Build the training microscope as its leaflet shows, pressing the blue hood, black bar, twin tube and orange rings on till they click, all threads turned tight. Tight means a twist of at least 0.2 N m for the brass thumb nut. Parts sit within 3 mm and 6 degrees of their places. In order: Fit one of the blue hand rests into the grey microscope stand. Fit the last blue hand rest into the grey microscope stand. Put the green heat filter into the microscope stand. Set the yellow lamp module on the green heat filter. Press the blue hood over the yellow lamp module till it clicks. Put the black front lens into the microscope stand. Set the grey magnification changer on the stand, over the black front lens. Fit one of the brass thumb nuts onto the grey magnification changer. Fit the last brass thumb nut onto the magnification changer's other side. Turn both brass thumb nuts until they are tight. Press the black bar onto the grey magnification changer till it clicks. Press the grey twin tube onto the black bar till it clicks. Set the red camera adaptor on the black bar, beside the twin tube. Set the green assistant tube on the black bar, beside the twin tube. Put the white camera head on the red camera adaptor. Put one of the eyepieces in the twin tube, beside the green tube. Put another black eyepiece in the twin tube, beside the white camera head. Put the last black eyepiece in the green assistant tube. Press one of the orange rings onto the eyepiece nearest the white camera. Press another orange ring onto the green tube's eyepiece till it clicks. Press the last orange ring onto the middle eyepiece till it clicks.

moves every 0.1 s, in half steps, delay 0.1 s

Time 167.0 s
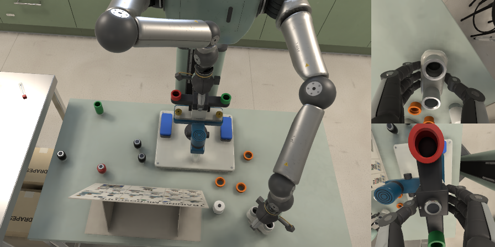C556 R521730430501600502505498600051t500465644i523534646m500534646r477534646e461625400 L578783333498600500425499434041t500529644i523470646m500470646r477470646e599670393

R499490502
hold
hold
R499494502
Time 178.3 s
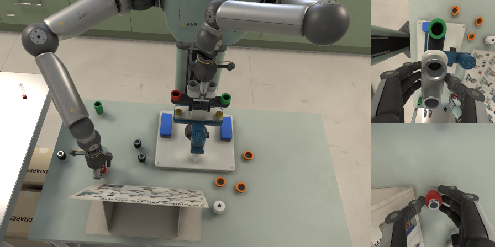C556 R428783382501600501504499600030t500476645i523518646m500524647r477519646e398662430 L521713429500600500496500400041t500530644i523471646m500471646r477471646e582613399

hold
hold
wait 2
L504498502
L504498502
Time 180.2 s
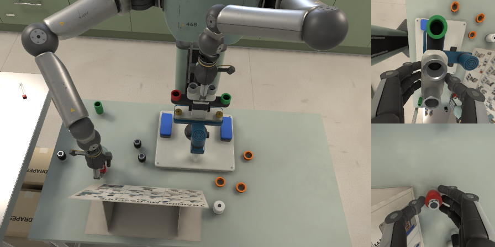C556 R428783382501600501504499600030t500476645i523518646m500524647r477519646e398662430 L521717429498600499495499400041t500530644i523471646m500471646r477471646e583616398

hold
L501504503
L501510503
L503510504
L504516502
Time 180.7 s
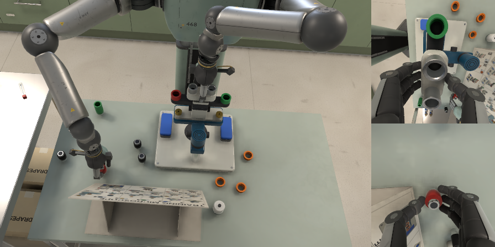C556 R428783382501600501504499600030t500476645i523518646m500524647r477519646e398662429 L521717429498600499495499400041t500530644i523471645m500471646r477471646e582617398

L504522502i500522493
L504524502t500462482i500520495m500521494r500521494
L504524502
hold
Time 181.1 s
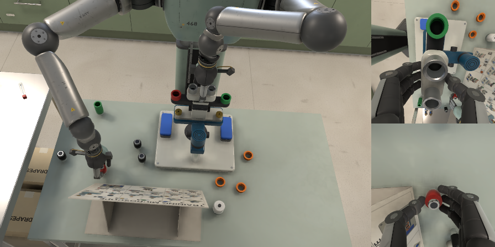C556 R428783383501600501504499600030t500476645i523518646m500524647r477519646e398662429 L521718429497600499494499400041t500530644i523471645m500471646r477471646e582617397

hold
L503514504
L503506504
L503498504
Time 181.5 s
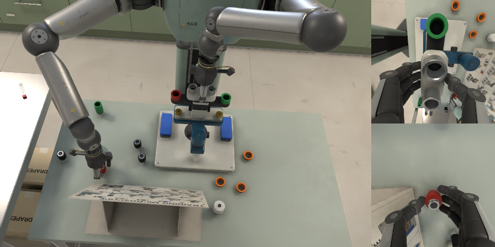C556 R428783382501600501504499600030t500476645i523518646m500524647r477519646e398662429 L521718429497600500495499400041t500530644i523471645m500471646r477471646e582617397

L503490504500500500500
L503490504
hold
hold
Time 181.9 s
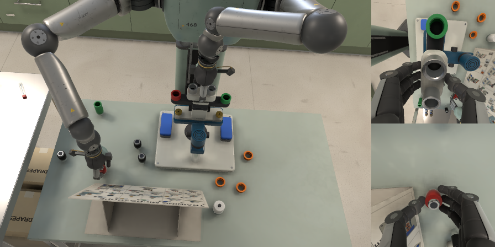C556 R427783382501600501505499600030t500476645i523518646m500524647r477519646e398662430 L521718429498600500494500400041t500530644i523470646m500470646r477470646e583617397

hold
L503494504
L503498504t500471489i500516496m500516496r500517496
Lt500490497i500506499m500506499r500506499
Lt500501500i500499500m500499500r500499500
hold
Li500499500m500499500r500499500
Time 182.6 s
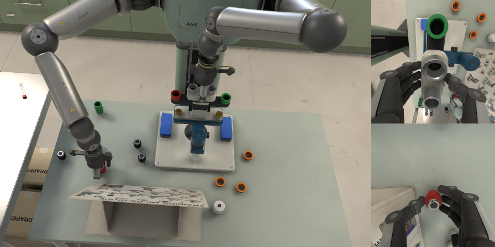C556 R428783382501600501504499600030t500476645i523518646m500524647r477519646e398662430 L521718429498600500494500400045t500532644i523469646m500469646r477469646e583617397

Lt500499500i500499500m500499500r500499500
Lt500502500i500497500m500497500r500497500
Lt500506500i500493500m500493500r500494500
Lt500508500m500494500r500494500
Lt500506500
Lt500503501i500499501
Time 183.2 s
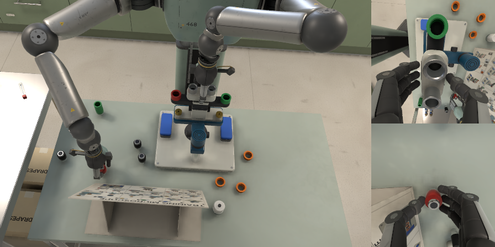C556 R428783382501600501504499600030t500476645i523518646m500524647r477519646e398662430 L521717429498600500494500400057t500538644i523463646m500463646r477463646e583617398

hold
R501494503 L502494501
R505476503 L501470503
R512456503 L502446501
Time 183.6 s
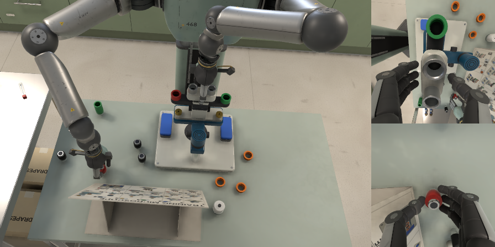C556 R428781382501600501505499600030t500476645i523518646m500524647r477519646e397661430 L521715429498600500494500400060t500540645i523462647m500462646r477462646e584615398

R531438509 L505432498e531456524
R551428514 L508432488e534458526
R564424515 L514450458e542476518
R568426515 L521474426
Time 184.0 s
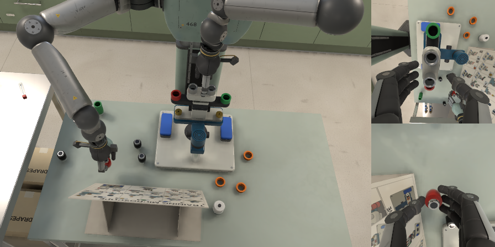C556 R437767385501600501504499600030t500476645i523518646m500524647r477519646e396655431 L522701424497600499494499400060t500540645i523462647m500462646r477462646e592607403

R572428513 L524494405
R573428514e520466477 L527510400501498498500e529494510
R574428518e524464474 L527522404e516492508
R571430519501502498500e527468473 L526526406e511512496
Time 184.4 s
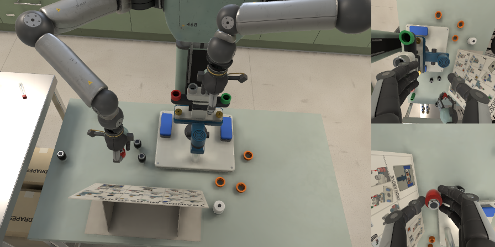C556 R453751387501600501504499600030t500476645i523518646m500524647r477519646e400648426 L527703402498600501495501400060t500540645i523462647m500462646r477462646e599607404

R561444516e526472475 L525536408e507528486
R546458511500500500500e527472477 L525542408498500499500
R524478505e515478487 L525548412
Re507494495 L523552416
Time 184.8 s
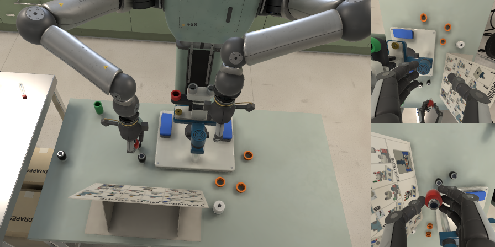C556 R463742389501600501505499600030t500476645i523518646m500524647r477519646e404642423 L532712381499600501495501400060t500540645i523462647m500462646r477462646e600613401

R503496504 L520556418496500498500e490550475
L520562423e486554473
L519568429e480550477
L519572434e475548479
